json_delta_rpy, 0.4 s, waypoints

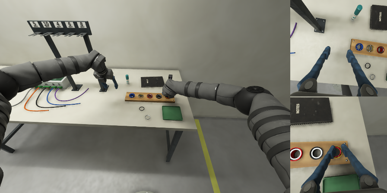R 756 -135 841, 62 -11 -78, 8 -98 21, 20. L 704 282 945, 38 0 -92, 0 -100 0, 60. Camera 102 6 1431, 72 5 -69, 7 -100 0

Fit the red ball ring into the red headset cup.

{"right": {"position": {"x": -1.2, "y": 14.0, "z": 8.9}, "rotation": {"roll": 25.6, "pitch": 2.3, "yaw": 0.7}, "grip": 0.17}, "left": {"position": {"x": 0.0, "y": 0.2, "z": 0.0}}}
